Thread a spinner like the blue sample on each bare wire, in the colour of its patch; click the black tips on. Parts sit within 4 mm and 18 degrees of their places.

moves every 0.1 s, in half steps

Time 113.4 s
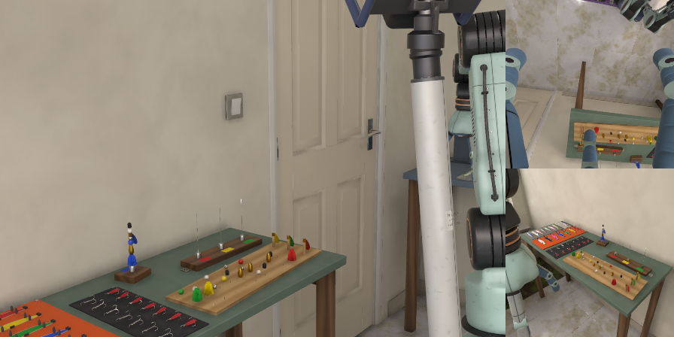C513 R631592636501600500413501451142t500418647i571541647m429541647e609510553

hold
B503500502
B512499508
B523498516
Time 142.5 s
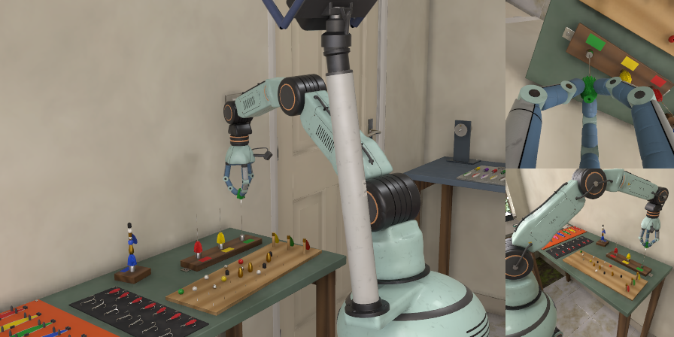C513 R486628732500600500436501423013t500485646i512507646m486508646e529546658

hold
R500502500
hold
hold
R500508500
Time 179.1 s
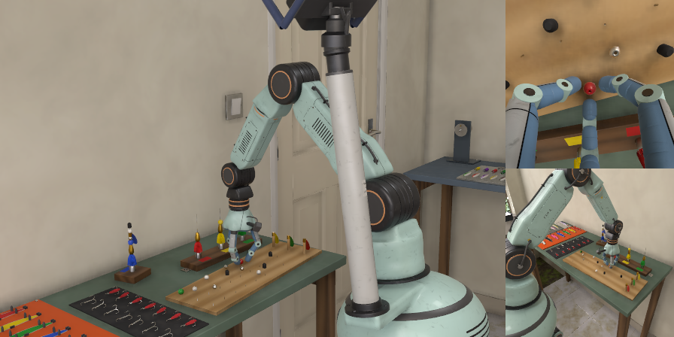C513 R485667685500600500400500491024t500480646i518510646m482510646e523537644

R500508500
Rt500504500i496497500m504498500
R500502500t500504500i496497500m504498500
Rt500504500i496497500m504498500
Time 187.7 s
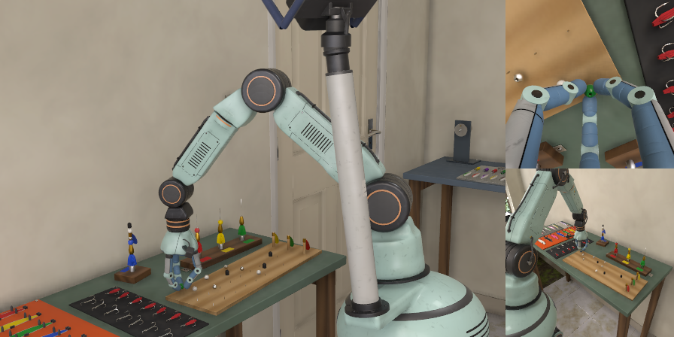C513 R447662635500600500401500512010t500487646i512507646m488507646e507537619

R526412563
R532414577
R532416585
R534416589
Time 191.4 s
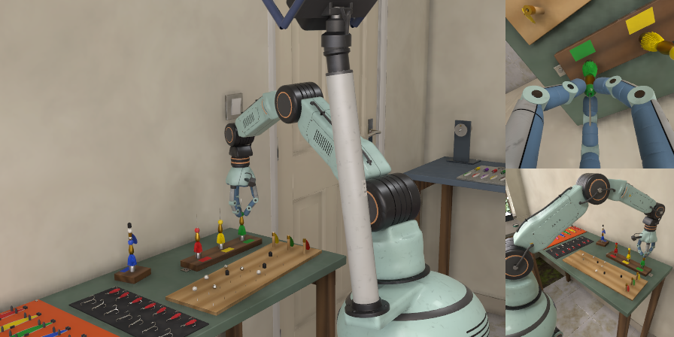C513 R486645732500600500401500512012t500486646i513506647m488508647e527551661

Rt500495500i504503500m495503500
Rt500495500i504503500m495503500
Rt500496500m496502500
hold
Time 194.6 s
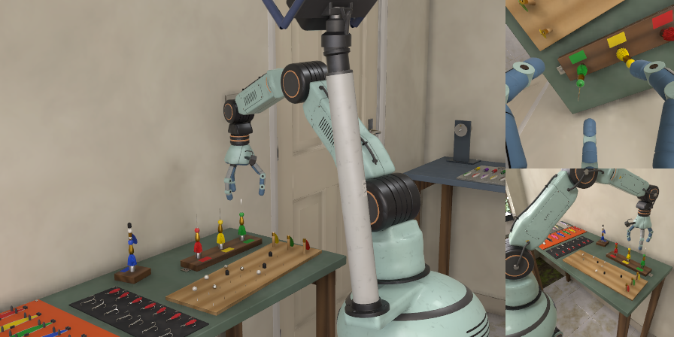C513 R486625720500600500400500506098t500438647i548528647m453527647e531536650

R501498450500494500500t500508500i490494500m510494499
R501500450498494500500t500509500i490494497m510494495
R501500450498494500500t500509500i490494492m510494490
R501500450500494500500t500508500i489494487m511494488
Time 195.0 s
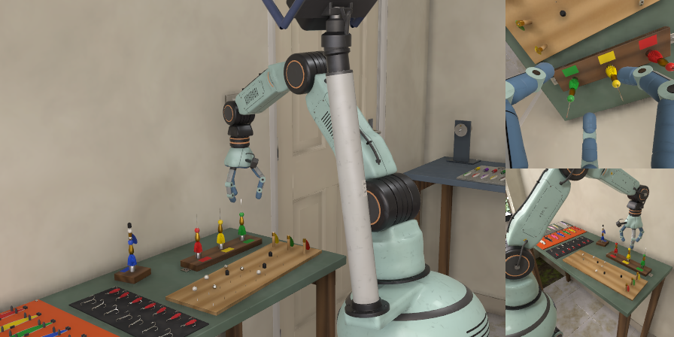C513 R487625709500600500400500502071t500449647i535520644m466519642e533530643

R499500450500494500500t500511495i490494489m510495491
R501500450500494498500t500512491i491495493m510495495
R501502452498492498500t500512489i491495498m509495499
R501504452498492500500t500512491i490494500m505497500
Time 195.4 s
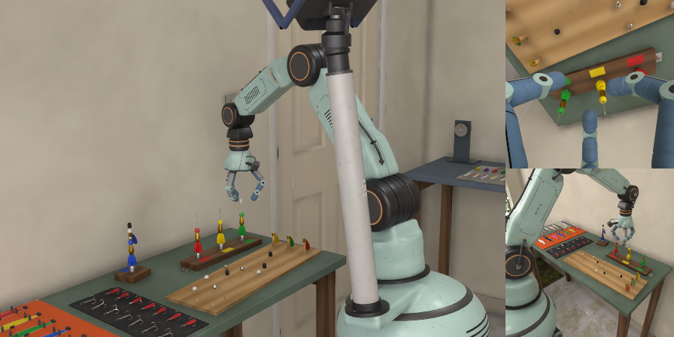C513 R486625698500600500400500497042t500464638i523513633m478513633e535525636

R499520450500494500500t500509495i496498500m504497500
R501540448500494500500t500507498i496498500m504497500
R501566450500494500500t500505499
R501590452498494500500t500504500
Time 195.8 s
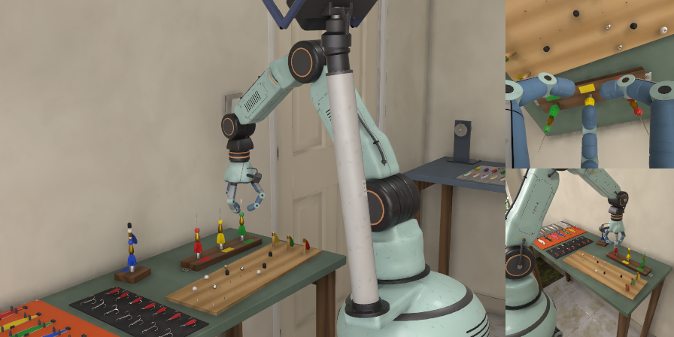C513 R486634687500600501400500492027t500475633i517510633m483509633e535523632

R501602452498494500500t500506500
R499604450500494500500t500503499i498499498m502499498
R501596454500494500500t500502500i499500500m500500499
R501588456500496500500t500501499i498499499m502499499
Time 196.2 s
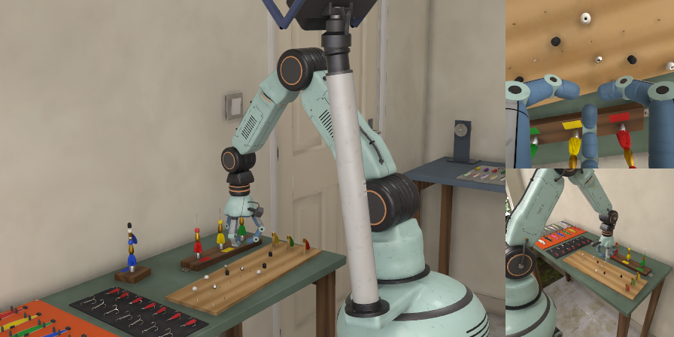C513 R486656677500600500401500487021t500479632i516509632m485509632e528528636

R501562470500496500500t500503498i496497498m504498498
R500534484t500502500i501500500m499501501
R500514494
hold
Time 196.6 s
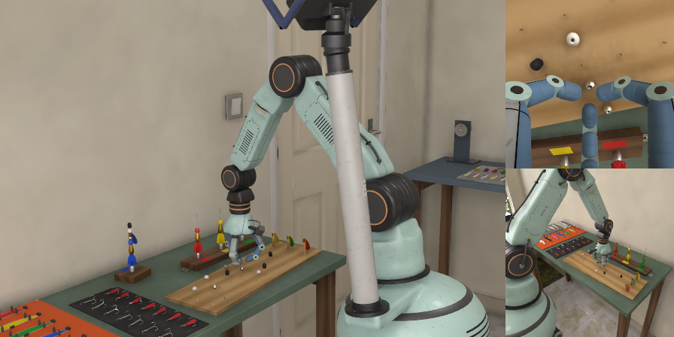C513 R486665672500600500401500485019t500481632i515509632m485509632e524532637

hold
R500508500
R500516498
R500522500
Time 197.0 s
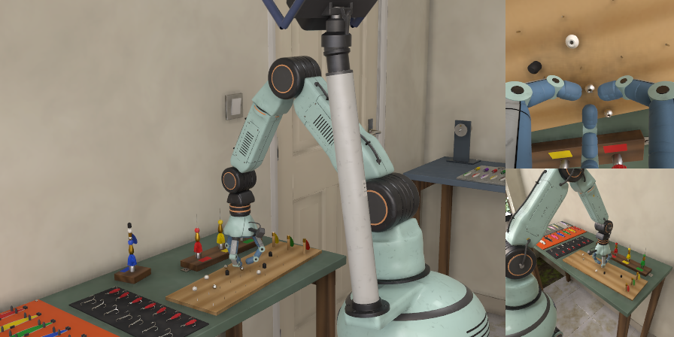C513 R486667672500600500401500486021t500481632i516509632m484509633e523533638

R500524500
R500520500
R500512500t500505500i496498500m504497500
R500506500
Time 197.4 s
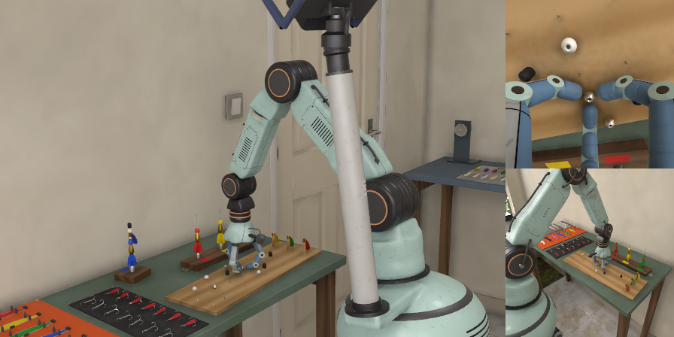C513 R486671672500600500401500485019t500483633i515509632m485509633e521535640

R500504500t500505500i496498500m505497500
Rt500504500i496498500m504498500
Rt500504500i496498500m504498500
Rt500504500i496498500m504498500
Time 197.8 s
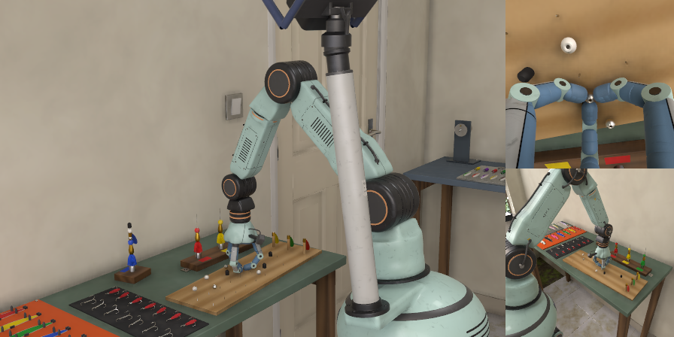C513 R486671672500600500401500486008t500488633i511507633m489506633e521535640

Rt500500499i498499498m502499498
Rt500502497i496497496m504498496
R502496498
R500480500i497498498m503498498
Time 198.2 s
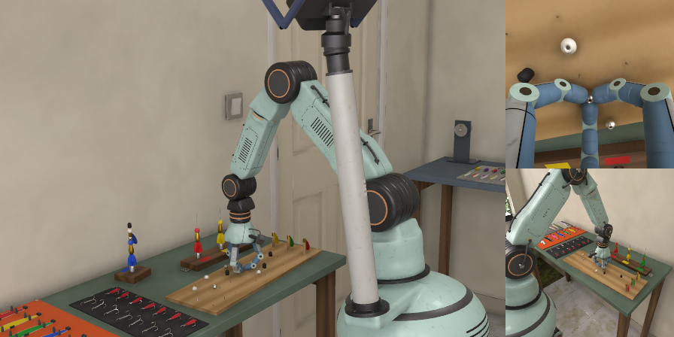C513 R486671672500600500401500485007t500489632i510506632m490505631e521535639

R498450506t500502499
R492424516
R485408536
R476404559
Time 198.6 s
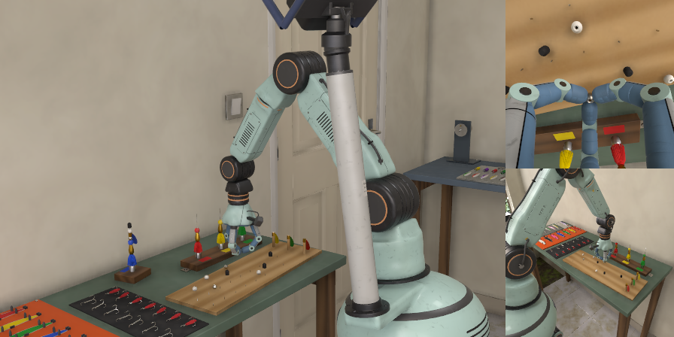C513 R485656676500600500401500486007t500489632i510506632m490505632e527529635

R468410577500500500500
R464416585
R462422591
R462430591
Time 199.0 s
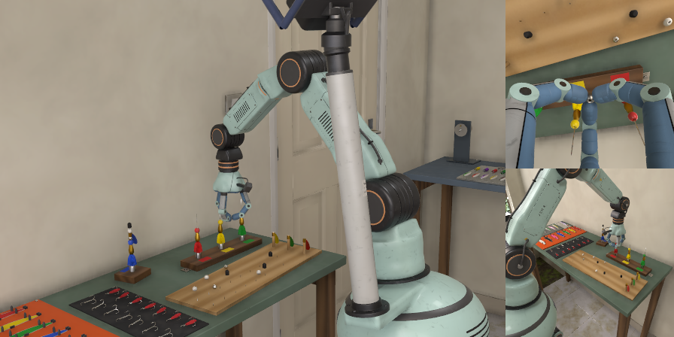C513 R477637694500600500401500486007t500489632i510506632m490505632e528530638

R462452593
R464474587
R474500563
R485516532
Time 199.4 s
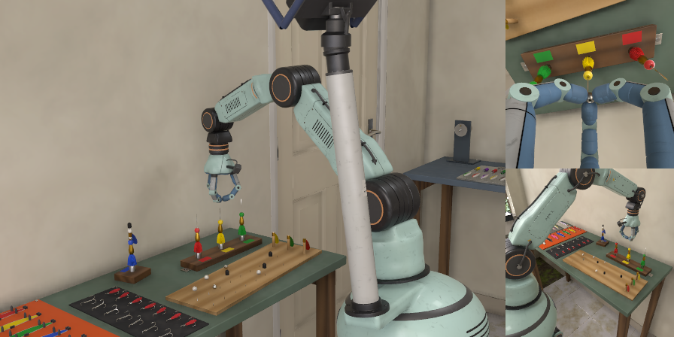C513 R471631711501600500401501486007t500489632i510506632m490505632e524540648

R494514512
hold
hold
R500504500
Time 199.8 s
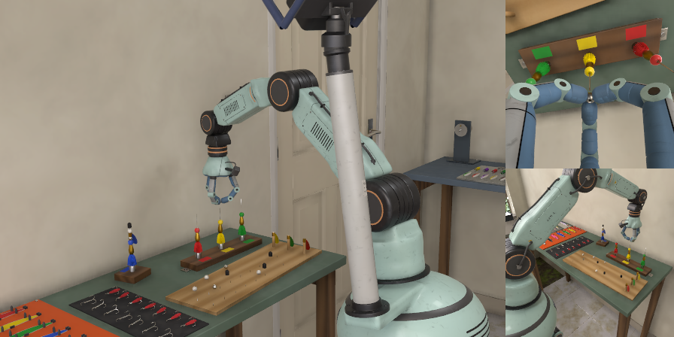C513 R470632713500600500401500486007t500489632i510506632m490505632e523542649

R500508500
R500512500
R500512500
R500510500
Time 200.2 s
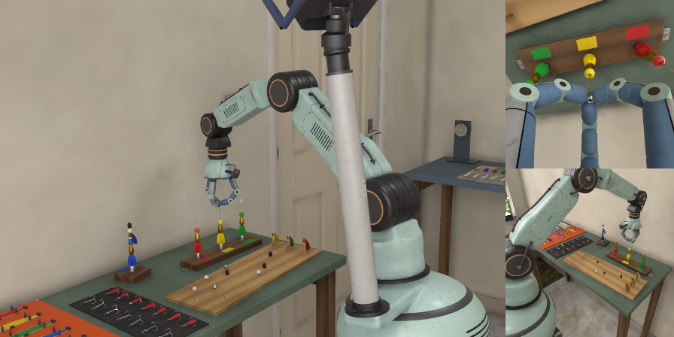C513 R470634713500600500401500486007t500489632i510506632m490505632e522542649

R500510500
R500518500
R500526500
R500536500
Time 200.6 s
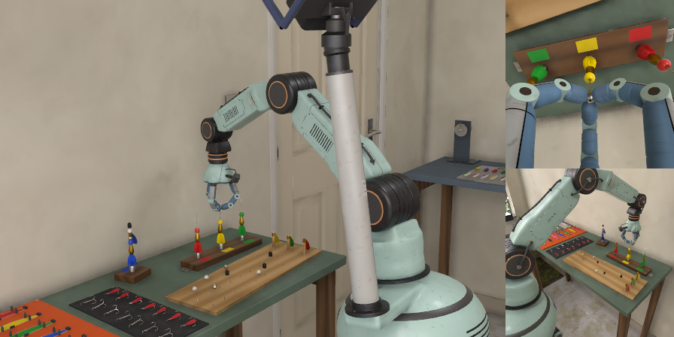C513 R470638713500600500401500486007t500489632i510506632m490505632e522543650

R500540500
R500534500
R500520500m502498499
R500508500t500501500i499500500m501499500
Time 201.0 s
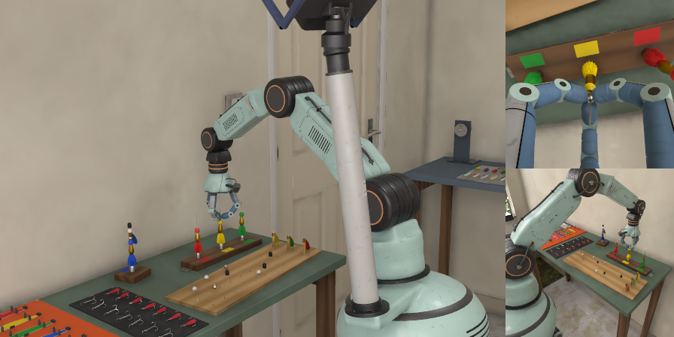C513 R470645713500600500401500486007t500489632i510506632m490505632e520546652

Rt500499500i501501500m499501500
Rt500497500i503502500m497502500
R500500500t500495500i504502500m496503500
Ri504502500m496502500
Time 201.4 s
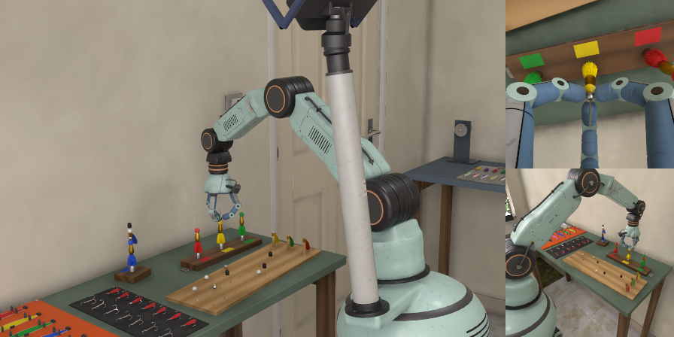C513 R470645713500600500401500486013t500485632i513508632m487507632e520546652

Rt500497500m497502500
R500498500t500498500
R500490500
R500478500
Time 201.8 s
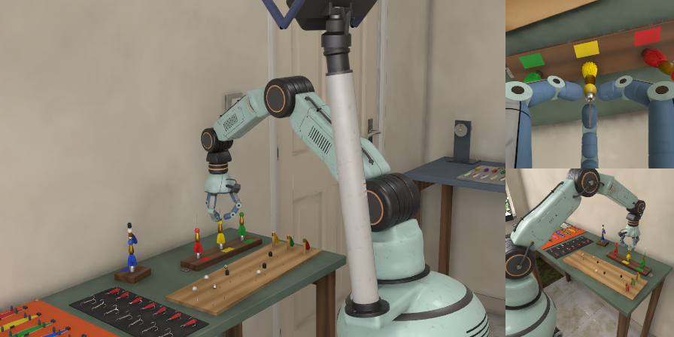C513 R470645713500600500401500486020t500482632i516509632m485509632e521546651

R500456500
R500438498
R502442484500494500500
R499456466500488500500
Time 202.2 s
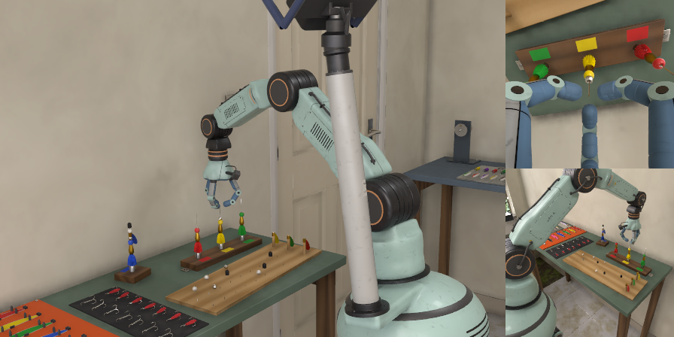C513 R470634712500600500401500484020t500482632i516509632m484509632e523541648

R498478434500480500500
R497494406498472500500
R499506388498466500500
R499516384500464500500
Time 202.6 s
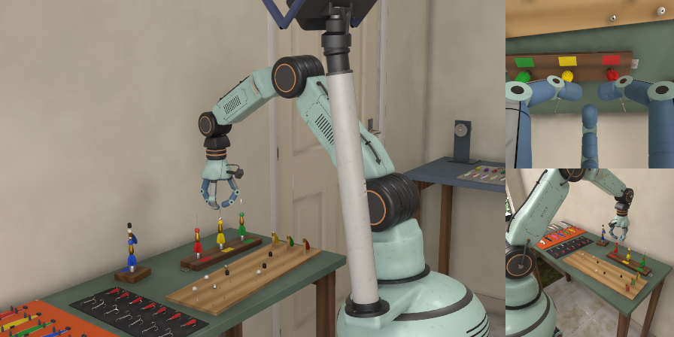C513 R469631693500600500406500466020t500482632i516509632m484509632e526531638

R499534386500464500500
R499554392498466500500
R499568400498468500500
R499572404500470500500
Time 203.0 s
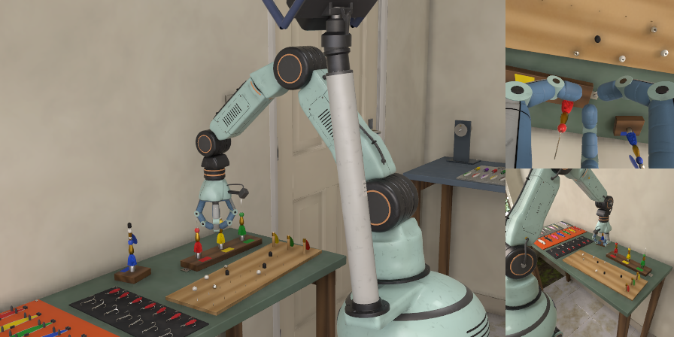C513 R469642669500600500418500442020t500482632i516509632m484509632e526526629

R499574406500470500500
R499574406498470500500
R500572410498472500500
R500564420500476500500
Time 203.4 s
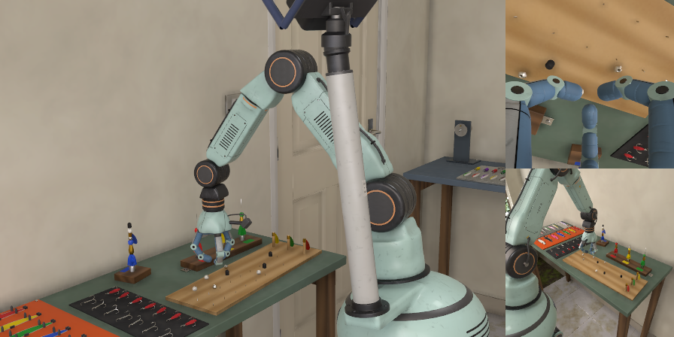C513 R469658649500600500433500426020t500482632i516509632m484509632e519529624

R499544444500482500500
R499526468498490500500
R500510488498496500500
hold
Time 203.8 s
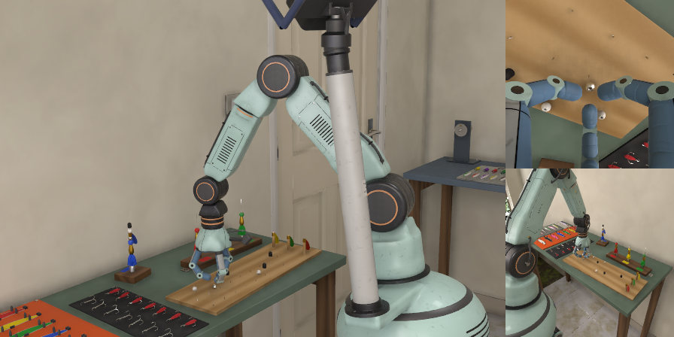C513 R468665641500600500440500420020t500482632i516509632m484509632e515531623

R500500500
hold
hold
R500508500
R500516500
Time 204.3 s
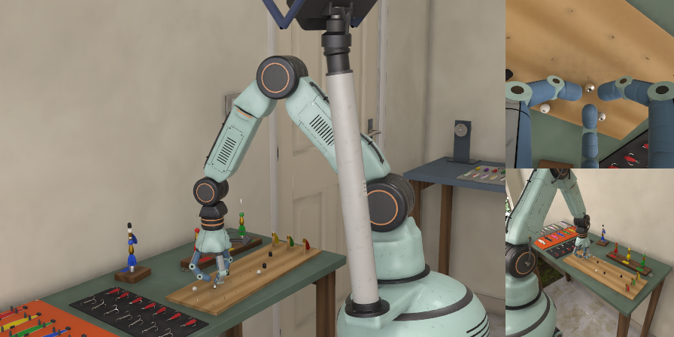C513 R468666640500600500440500420020t500482632i516509632m484509632e515531623

R500522500
R500524500
R500520500
R500512500t500505500i496498500m504498500
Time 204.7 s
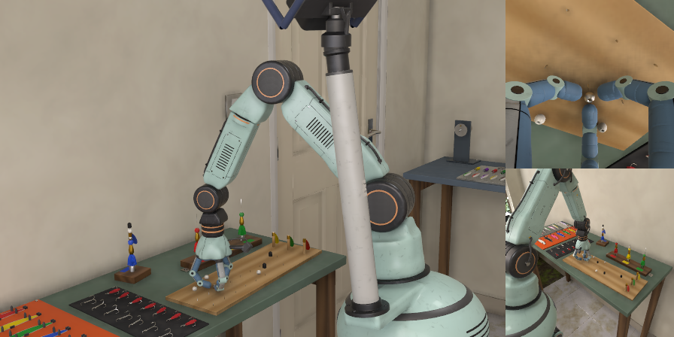C513 R468671640500600500440500420020t500482632i516509632m485509632e512534624

R498506500
R500504500t500505500i496498500m504498500
R500502500t500504500i496498500m504498500
Rt500504500i496498500m504498500
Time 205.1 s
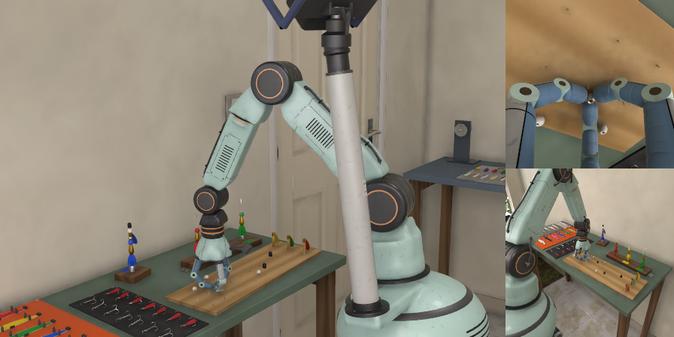C513 R468671641500600500440500420008t500488632i511507632m489506632e512534624

Rt500501500i496498500m500500501
Rt500500499i498499498m502499498
R500500500t500502498i496498497m504497497
R500492502i497498497
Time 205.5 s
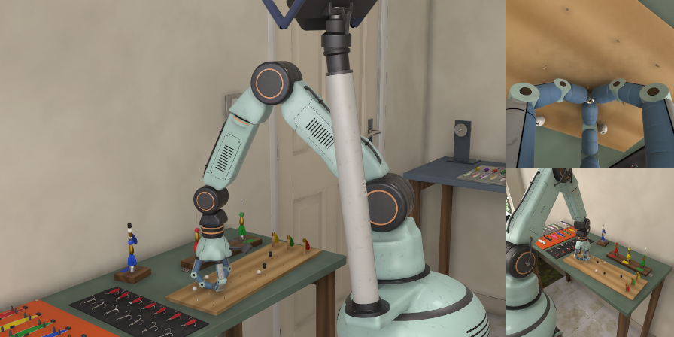C513 R468671641500600500440500420007t500489632i510506632m490506632e512534624

R498478506m504498497
R493448524
R487422548
R480410571m503499498
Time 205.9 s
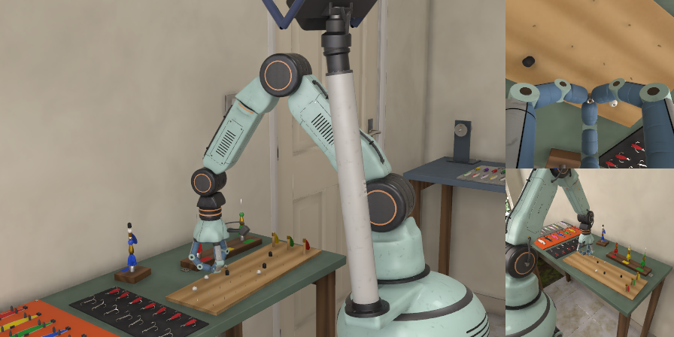C513 R466658648500600500440500420007t500489632i510506632m490506632e517530624

R474410585
R472412593
R473416597
R471424603
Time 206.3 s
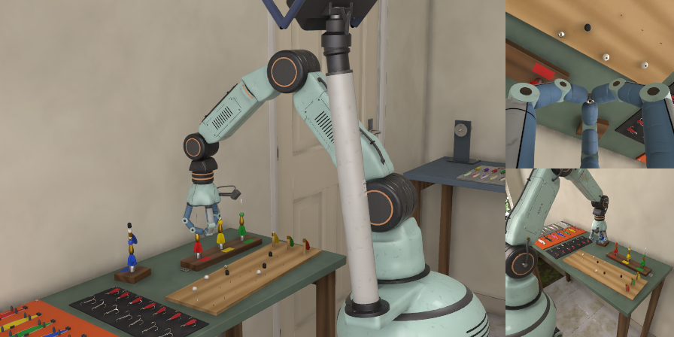C513 R461639669500600500440500420007t500489632i510506632m490506632e522528628

R469440607
R469464607
R471484603
R480498573
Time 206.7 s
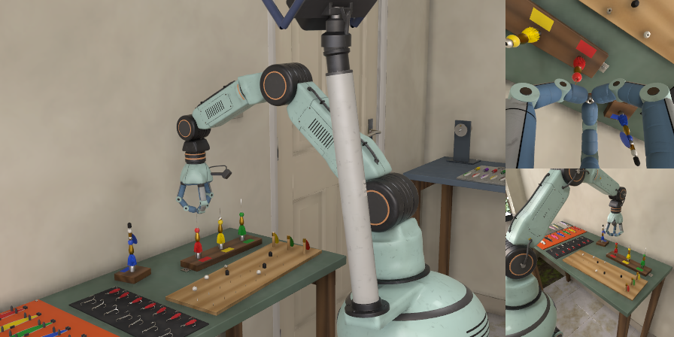C513 R455632691501600499440500420007t500489632i510506632m490506632e518537638

R489502538
R496500514
hold
hold
hold
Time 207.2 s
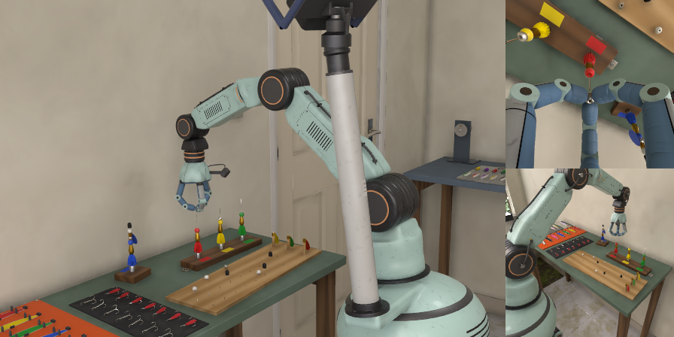C513 R454632694500600500440500420007t500489632i510506632m490506632e517540641

R500504500
R500508500
R500512500
R498512500
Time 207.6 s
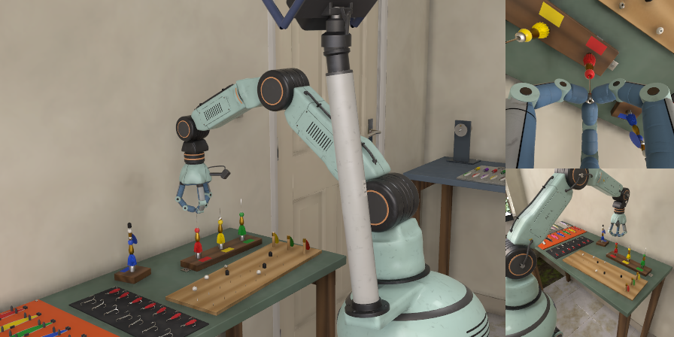C513 R454634694500600500440500420007t500489632i510506632m490506632e516540641

R498512500
R500512500
R500518500
R500526500
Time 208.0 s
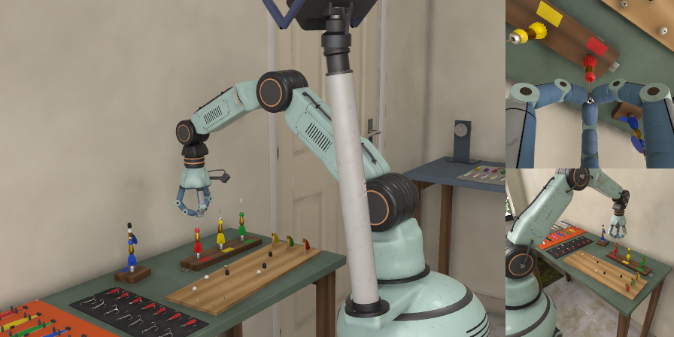C513 R454637694500600500440500420007t500489632i510506632m490506632e515541641

R500536500
R500540500
R500532500
R500518500i498499499m502498499
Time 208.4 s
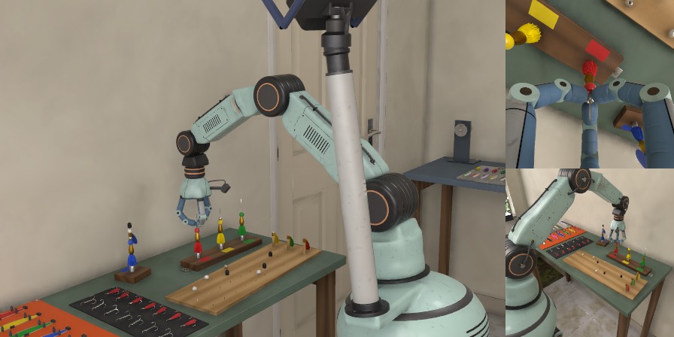C513 R454644694500600500440500420007t500489632i510506632m490506632e514544643

R502510500t500501500i499500500m501499500
Rt500499500i501501500m499501500
Rt500497500i503501500m497502500
Rt500494500i504502500m496503500
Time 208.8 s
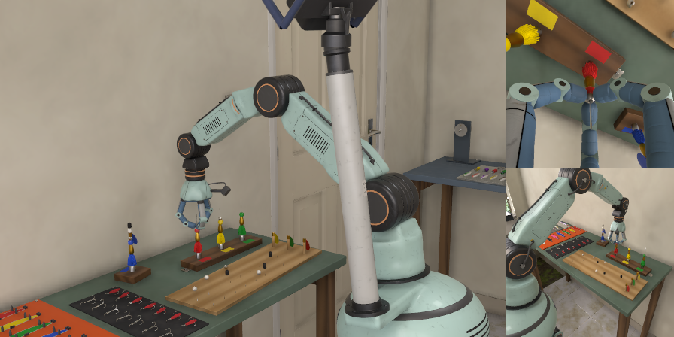C513 R454646694500600500440500420010t500487632i511507632m488507632e514544643

Rt500494500i505503500m495503500
Ri503502500m497502500
hold
R498492500
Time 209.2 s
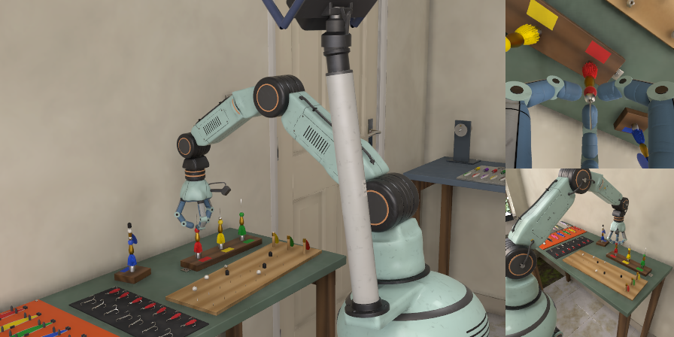C513 R454646694500600500440500420020t500482632i516509632m484509632e514544643

R500478500
R500452500
R502432498500498500500
R514432488500494500500
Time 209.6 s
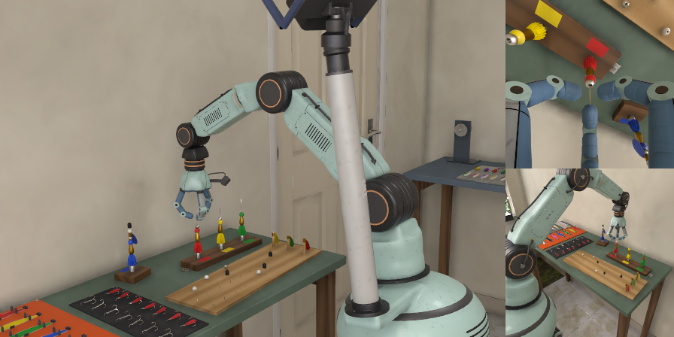C513 R454636694500600500440500420020t500481632i516509632m484509632e516541641

R529450475500488500500
R553492457500478500500
R570534442500470500500
R572564440498468500500
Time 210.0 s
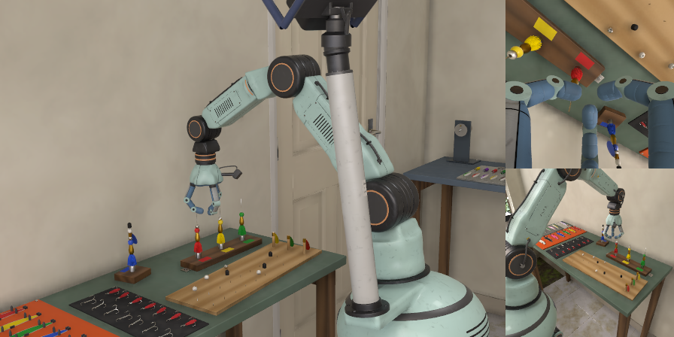C513 R464634685500600501453500411020t500481632i516509632m484509632e524530635

R565580448498472500500
R545592465500482500500
R525596479500490498500
R510590492
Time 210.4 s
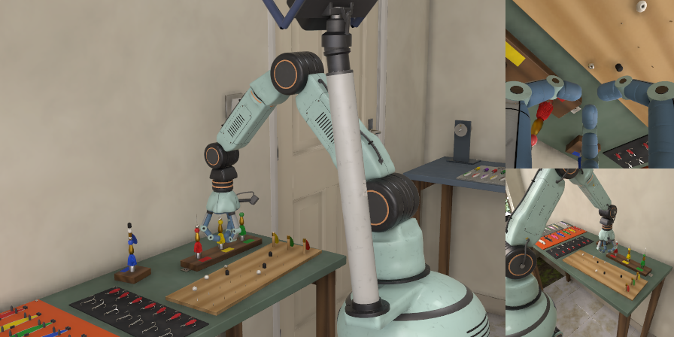C513 R474653677500600500467500406020t500481632i516509632m484509632e523531635

R502576498500498500500
R500550500
R500528500
R500510500
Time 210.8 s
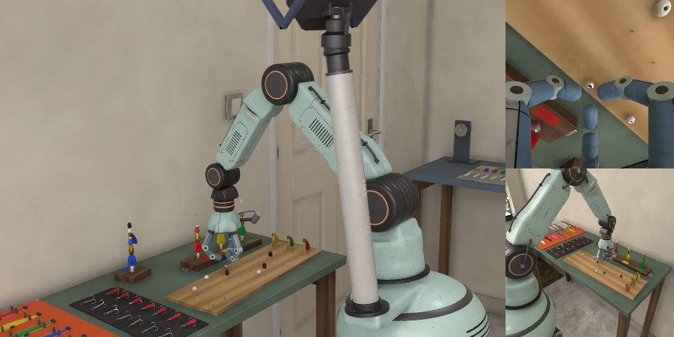C513 R475665676500600500468500405020t500481632i516509632m484509632e519537639

hold
hold
R500508500
R500516500
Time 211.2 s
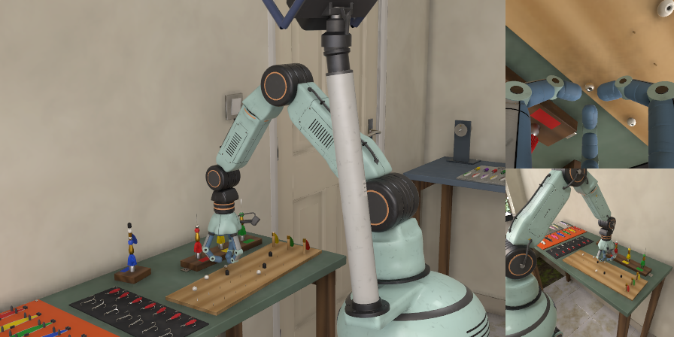C513 R475666676500600500468500405020t500481632i516509632m484509632e518537639

R500522500
R500524500
R500520500
R500512500t500505500i496498500m504498500
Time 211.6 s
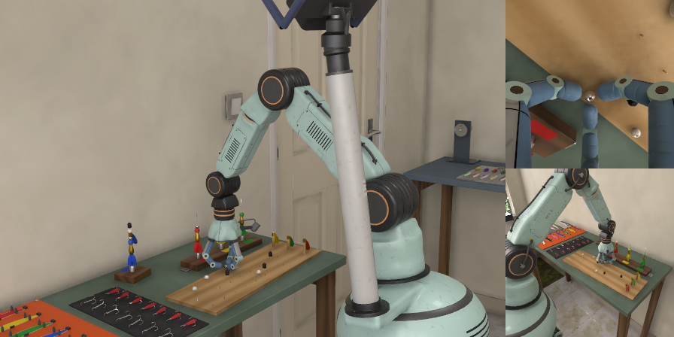C513 R475671676500600500468500405020t500482632i515509632m484509632e517540641

R500506500
R500504500t500505500i496498500m504498500
Rt500504500i496498500m504498500
Rt500504500i496498500m504498500
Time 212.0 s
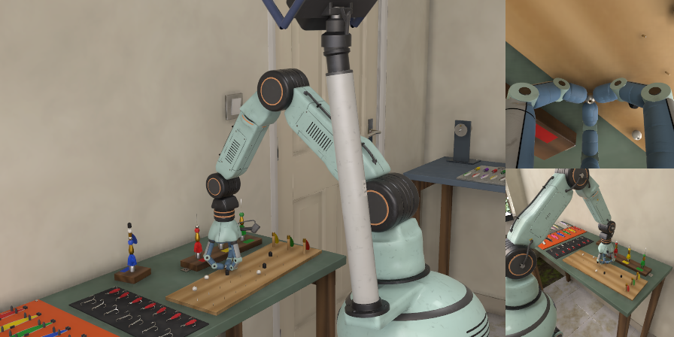C513 R475671676500600500468500405009t500488632i511506633m489507632e516540641

Rt500504500i496498500m504497500
Rt500500499i498499498m502499498
Rt500501497i496498496m504497496
R500494500
